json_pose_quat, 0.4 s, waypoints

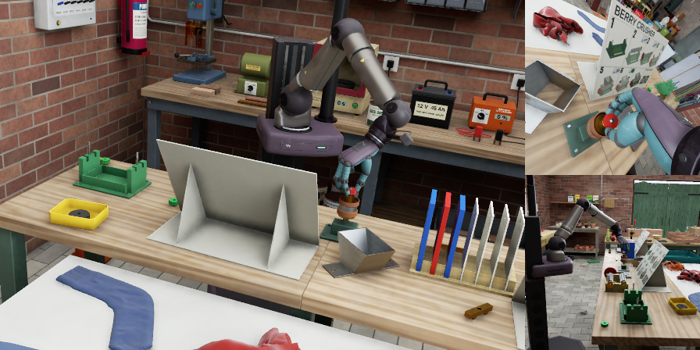R 621 52 148, 1 0 -100, 21 -98 0, 22, tips 11 28 123, 25 63 125, 7 66 126, -10 43 55, -22 42 51. Base. Camera 1991 -454 733, -91 17 -37, 15 98 9
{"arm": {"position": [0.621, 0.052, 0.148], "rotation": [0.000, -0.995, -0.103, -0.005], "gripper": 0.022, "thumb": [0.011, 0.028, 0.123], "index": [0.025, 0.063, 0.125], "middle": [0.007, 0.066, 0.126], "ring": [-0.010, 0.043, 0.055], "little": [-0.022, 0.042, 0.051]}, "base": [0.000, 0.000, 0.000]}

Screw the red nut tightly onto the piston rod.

{"arm": {"position": [0.620, 0.053, 0.148], "rotation": [0.000, -0.998, -0.056, 0.000], "gripper": 0.006, "thumb": [0.023, 0.053, 0.116], "index": [0.022, 0.052, 0.121], "middle": [0.006, 0.049, 0.118], "ring": [-0.010, 0.044, 0.055], "little": [-0.021, 0.041, 0.051]}}
